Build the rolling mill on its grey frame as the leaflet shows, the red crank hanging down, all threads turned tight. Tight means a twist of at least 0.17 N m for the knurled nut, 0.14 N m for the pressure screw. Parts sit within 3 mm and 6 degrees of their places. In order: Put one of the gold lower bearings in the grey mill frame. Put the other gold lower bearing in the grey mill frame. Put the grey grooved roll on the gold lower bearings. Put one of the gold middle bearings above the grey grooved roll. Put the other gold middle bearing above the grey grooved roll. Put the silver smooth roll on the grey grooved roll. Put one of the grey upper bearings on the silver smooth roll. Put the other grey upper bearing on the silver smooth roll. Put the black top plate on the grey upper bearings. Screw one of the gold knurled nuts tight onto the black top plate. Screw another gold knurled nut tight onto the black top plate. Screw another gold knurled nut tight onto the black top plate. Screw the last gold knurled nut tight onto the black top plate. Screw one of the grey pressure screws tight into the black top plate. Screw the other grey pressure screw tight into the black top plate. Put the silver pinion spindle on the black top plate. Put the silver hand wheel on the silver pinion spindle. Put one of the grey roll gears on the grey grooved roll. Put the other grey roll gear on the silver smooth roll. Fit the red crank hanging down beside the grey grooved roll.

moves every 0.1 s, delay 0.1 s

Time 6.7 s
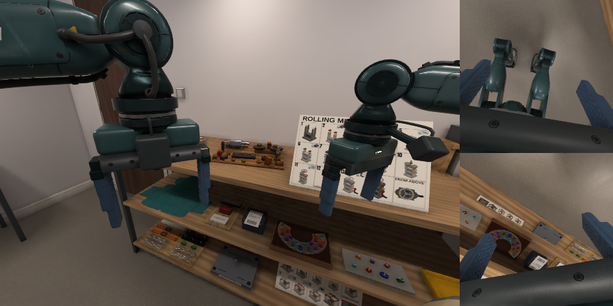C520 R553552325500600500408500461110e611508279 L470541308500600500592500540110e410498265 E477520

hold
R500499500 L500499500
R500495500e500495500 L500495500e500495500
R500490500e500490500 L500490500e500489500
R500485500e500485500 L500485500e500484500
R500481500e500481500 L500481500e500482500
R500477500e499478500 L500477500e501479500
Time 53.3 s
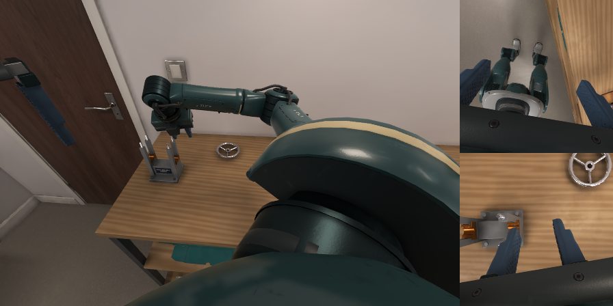C541 R461592381503590543598489517042e534551359 L434534286500600500558500581110e405491219 E446541

R563514506492478491500
R563516506493478492505
R562516506493478492500
R563517506492478493503
R563517506492477494500
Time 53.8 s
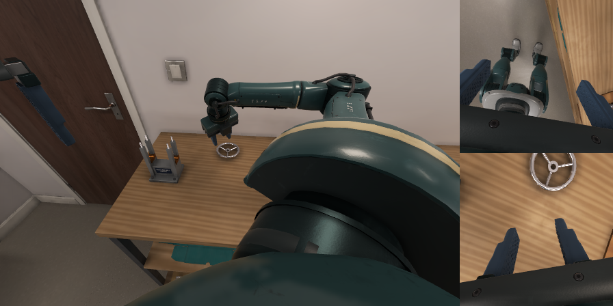C541 R495600384501595530580481557050e567540348 L434534286500600500558500581110e405491219 E446541

R563516506493477494500
R563516506493477494500e531477471
R563517506493477495500e525482473
R563516507493476496500e520484476
R563516506493476496503e515488480
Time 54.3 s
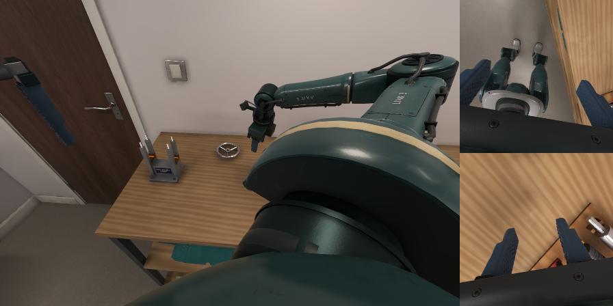C541 R530609387500599517546485587050e583528333 L434534286500600500558500581110e405491219 E446541

R563516506493476497500
R562517506493476498500
R561517506493477498500
R555518505494478498500
R543517504496482498500
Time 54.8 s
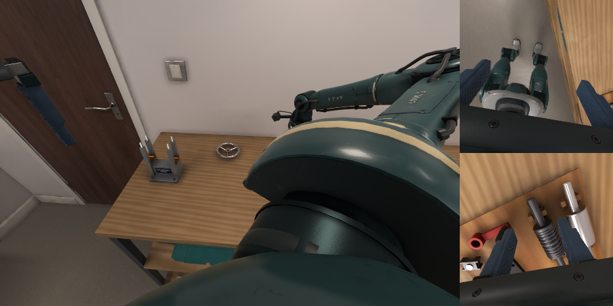C541 R562619390499600503506497600053e586526328 L434534286500600500558500581110e405491219 E446541

R530516503497488498500
R517513502498493499500
R507509501
hold
hold
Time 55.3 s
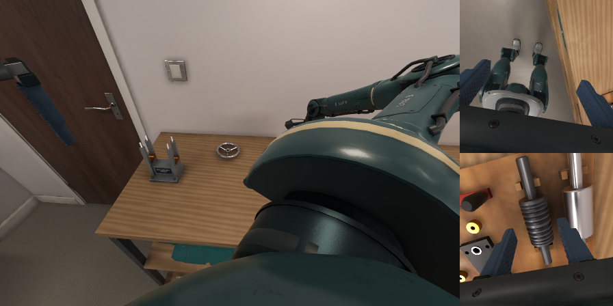C541 R572625391500600500493500600053e585528330 L434534286500600500558500581110e405491219 E446541

hold
hold
R500502500
R501504500
R501508501
R501512501500499500500
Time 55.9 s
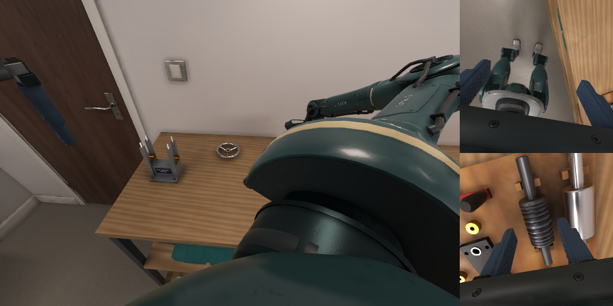C541 R572626391500600500494500600053e585529331 L434534286500600500558500581110e405491219 E446541

R501515501
R502517501
R501516500
R500513500
R500508500
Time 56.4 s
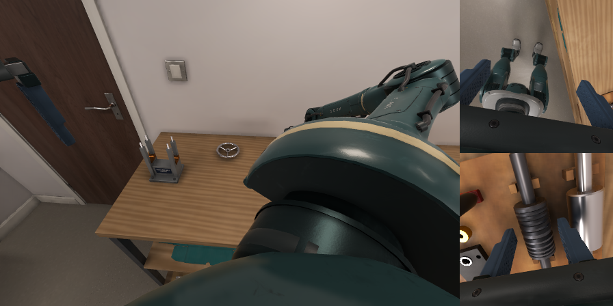C541 R572634392500600500493500600053e582532334 L434534286500600500558500581110e405491219 E446541

R501505500
R500502500
hold
R500500500500500500471
R500500500
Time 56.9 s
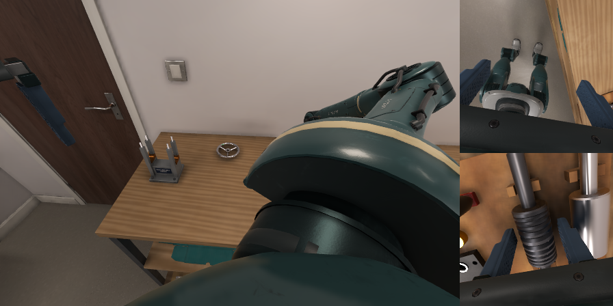C541 R572636392500600500493500600052e582532335 L434534286500600500558500581110e405491219 E446541

hold
hold
hold
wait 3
R500495500
R499490500e506499493
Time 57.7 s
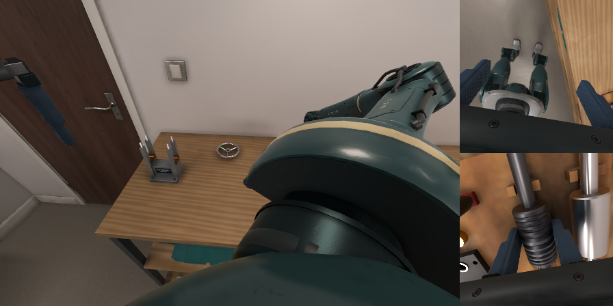C541 R572636391500600500492500600039e582532335 L434534286500600500558500581110e405491219 E446541

R496480500
R491473499
R478468498500501500500
R464469498
R449472497500501500500
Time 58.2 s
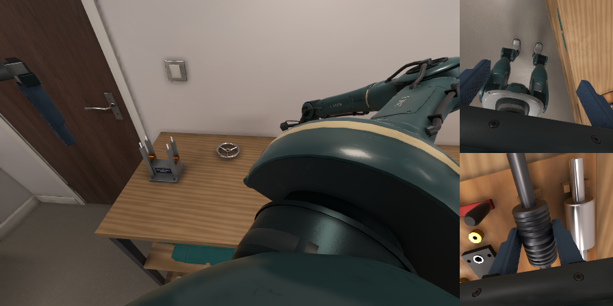C541 R563623391500600500493500600039e585529331 L434534286500600500558500581110e405491219 E446541

R440475495500502501500
R435476495500502501500
R435477495500502500500
R435477495500502500500
R435476495500502501500
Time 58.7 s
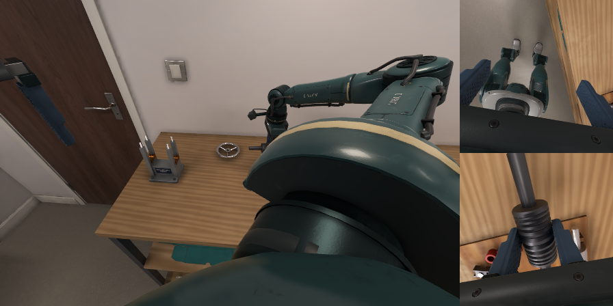C541 R529611388501600500497500600039e579531338 L434534286500600500558500581110e405491219 E446541

R435476496
R435476496500502501500
R435476495
R436476495500502500500
R436477495e452515524
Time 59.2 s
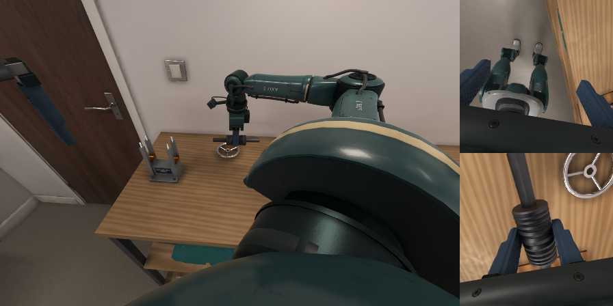C541 R494600386501600500501500600039e560543351 L434534286500600500558500581110e405491219 E446541

R435477495500502501500
R435477495
R435479494500501500500
R434482495500502500500
R434485495500502501500
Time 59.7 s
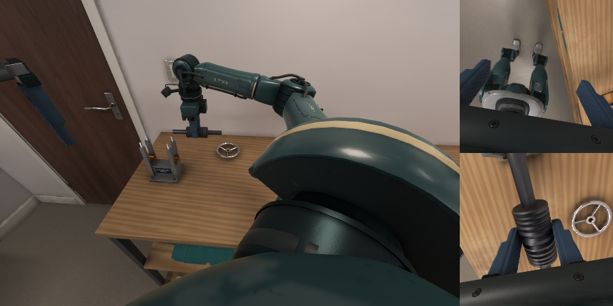C541 R459590384501600500504500600039e528547360 L434534286500600500558500581110e405491219 E446541

R436490495500502501500
R440495495
R451502496501501500500
R464507497
R480508499
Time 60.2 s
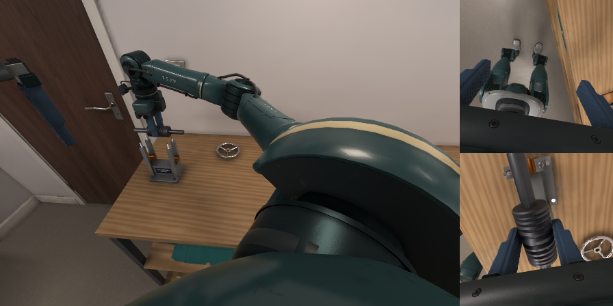C541 R430590382501600500507500600039e499546355 L434534286500600500558500581110e405491219 E446541

R492506500500500501500
R499503501
hold
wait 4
R501496499
hold
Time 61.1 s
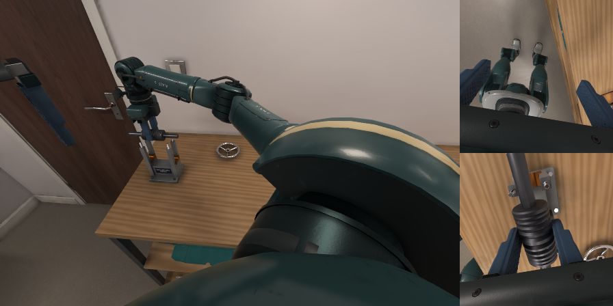C541 R427592382500600500507500600039e497547354 L434534286500600500558500581110e405491219 E446541

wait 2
R501499500
R501502500501500499500
R501507500
R501512499
R501517500
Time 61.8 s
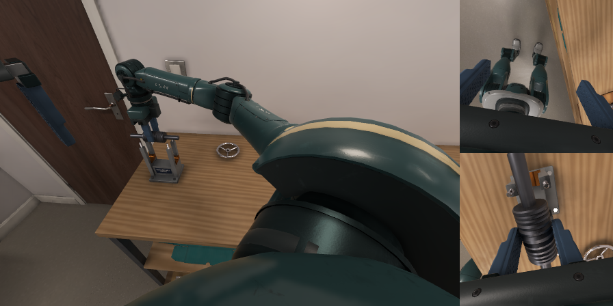C541 R428595382501600501507499600039e497549354 L434534286500600500558500581110e405491219 E446541

R501519500
R501520500
R501520499
R500518500
R500515500
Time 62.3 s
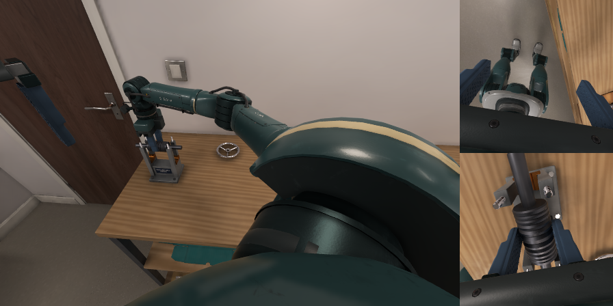C541 R428607382501600500507500600039e497554354 L434534286500600500558500581110e405491219 E446541

R500510500501501500500
R501505499
R500500499
hold
hold
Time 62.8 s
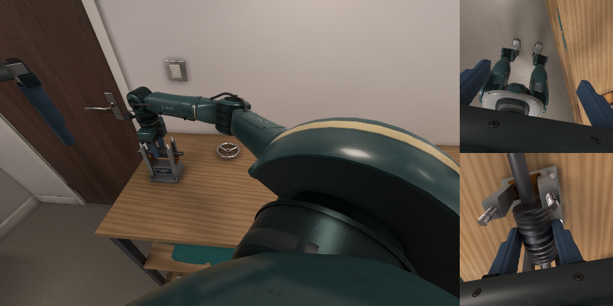C541 R428613382501600501508499600039e497556353 L434534286500600500558500581110e405491219 E446541

hold
R500497499500499499500
R499498499499499498500
R499499499
R499501499500500499500
R500502499
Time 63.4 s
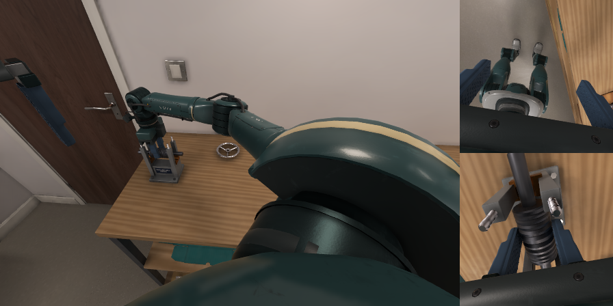C541 R428613382503600500507500600039e495556352 L434534286500600500558500581110e405491219 E446541

R500503499
R500502500
R500502500
R501502500
R501503499
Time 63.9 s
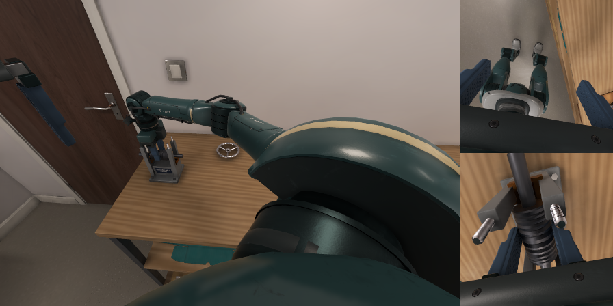C541 R427616382503600500507499600039e495557352 L434534286500600500558500581110e405491219 E446541

R500503499
R500502500
R500502500
R501503500
R500497500500500500500
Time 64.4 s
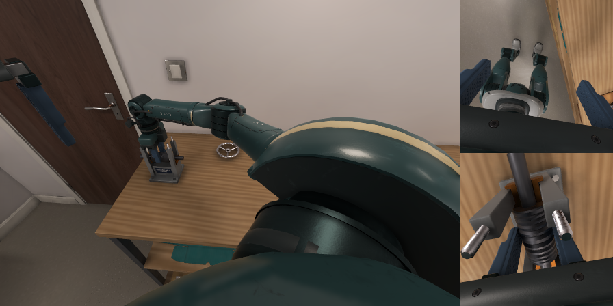C541 R427619382502600500507499600039e495558352 L434534286500600500558500581110e405491219 E446541

R501497500500500499500
hold
hold
R500497499
hold
R500497499500500500510
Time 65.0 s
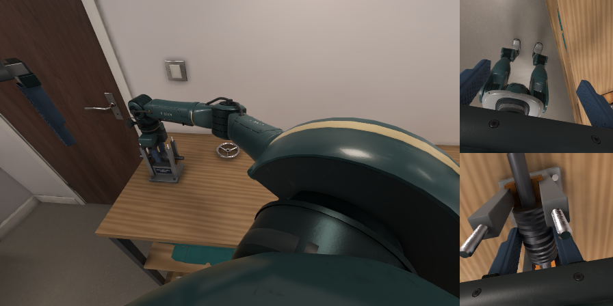C541 R427618382503600501507499600039e495558352 L434534286500600500558500581110e405491219 E446541

R500500499
R501501500
hold
hold
R500498499
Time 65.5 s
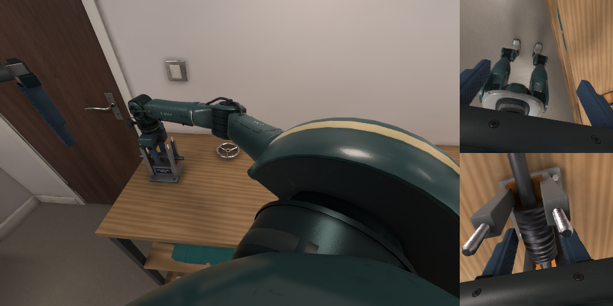C541 R427618382502600501507499600049e495558352 L434534286500600500558500581110e405491219 E446541

R500493499
R500484500
R500476500
R500470500
R500464500
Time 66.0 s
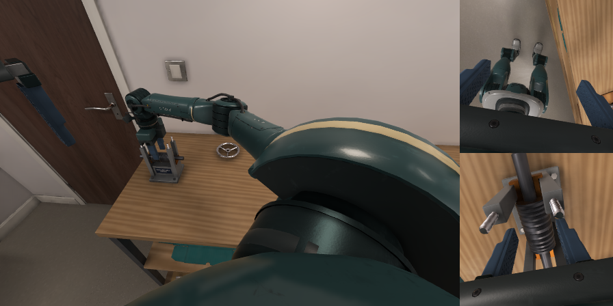C541 R427610382502600501507499600049e496554353 L434534286500600500558500581110e405491219 E446541

R500464500
R500468499
R500475499
R500483500
R500491500
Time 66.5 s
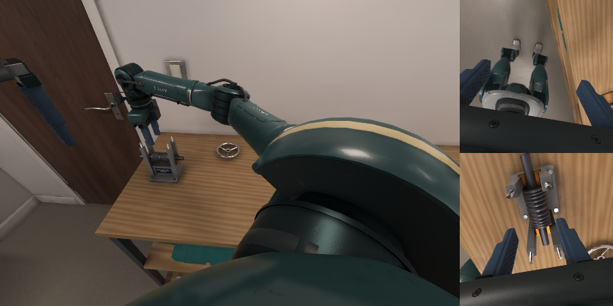C541 R427594382502600501507499600049e496547354 L434534286500600500558500581110e405491219 E446541

hold
hold
hold
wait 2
R499501501
hold
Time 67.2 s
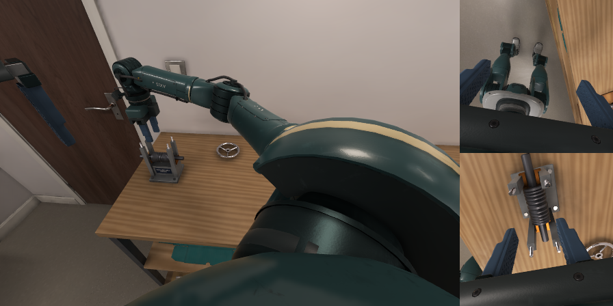C541 R427592382503600501507499600049e495547354 L434534286500600500558500581110e405491219 E446541

hold
hold
R500500500 B504503500
B514508500
B523513499
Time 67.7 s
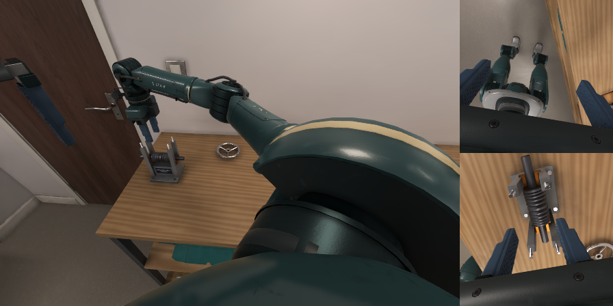C541 R427592382502600501507499600049e494547354 L434534286500600500558500581110e404491219 E446541

B524514499
B515509500
hold
hold
hold
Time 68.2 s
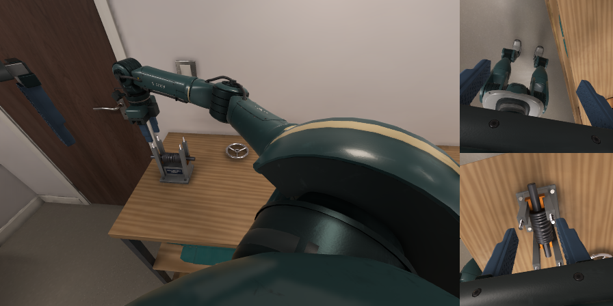C541 R427592382503600501507499600049e494547354 L434534286500600500558500581110e404491219 E446541

hold
hold
hold
hold
hold
